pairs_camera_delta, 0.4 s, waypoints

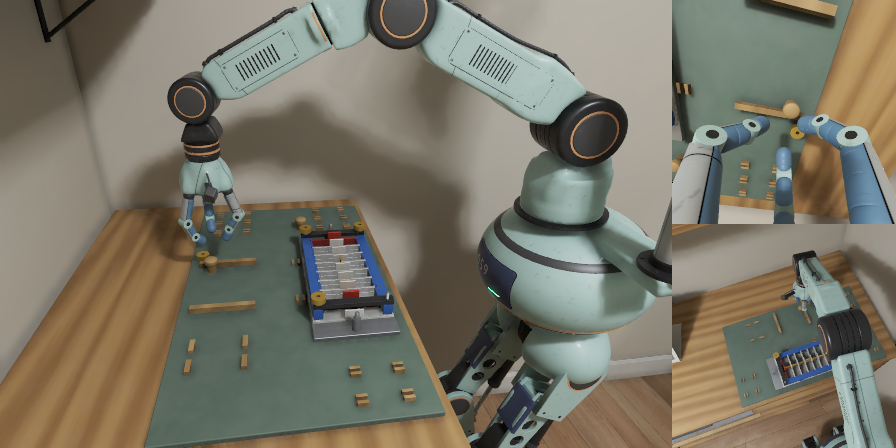R -233 16 828, -2 89 46, -98 -10 15, 36, tips 0 -26 147, 22 13 147, -22 13 146. Base. Camera 1353, 2 -88 -47

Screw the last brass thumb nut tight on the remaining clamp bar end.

position x=-34 y=+15 z=+37 rotation rx=+0.3 ry=-7.6 rz=-3.4 grip=+1 thumb thumb_x=+0 thumb_y=+0 thumb_z=+0 index index_x=+0 index_y=-1 index_z=+0 middle middle_x=+0 middle_y=+0 middle_z=+0 | base forward=+0 left=+0 turn_left=+0.0
